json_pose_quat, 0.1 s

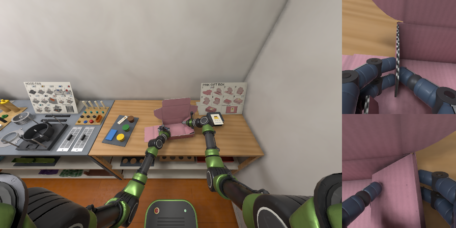R 724 -148 58, 67 10 -74, 14 -99 -1, 41, tips 0 -30 145, 12 28 147, -12 28 146. L 668 63 45, 87 14 -47, 15 -99 -2, 0, tips 0 4 143, 12 -10 146, -12 -9 146. Base. Head 0 48. Camera 111 0 838, 67 0 -74, 0 -100 0
{"right": {"position": [0.724, -0.148, 0.058], "rotation": [0.028, -0.930, -0.064, -0.361], "gripper": 0.041, "thumb": [0.000, -0.030, 0.145], "index": [0.012, 0.028, 0.147], "middle": [-0.012, 0.028, 0.146]}, "left": {"position": [0.668, 0.063, 0.045], "rotation": [0.045, -0.855, -0.060, -0.513], "gripper": 0.000, "thumb": [0.000, 0.004, 0.143], "index": [0.012, -0.010, 0.146], "middle": [-0.012, -0.009, 0.146]}, "base": [0.000, 0.000, 0.000], "head": [0.001, 0.837]}

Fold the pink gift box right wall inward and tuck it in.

{"right": {"position": [0.724, -0.148, 0.056], "rotation": [0.025, -0.930, -0.065, -0.361], "gripper": 0.025, "thumb": [0.000, -0.021, 0.143], "index": [0.012, 0.021, 0.145], "middle": [-0.012, 0.021, 0.145]}, "left": {"position": [0.669, 0.064, 0.044], "rotation": [0.039, -0.851, -0.059, -0.520], "thumb": [0.000, -0.022, 0.126], "index": [0.012, 0.012, 0.135], "middle": [-0.012, 0.013, 0.135]}, "head": [0.003, 0.838]}
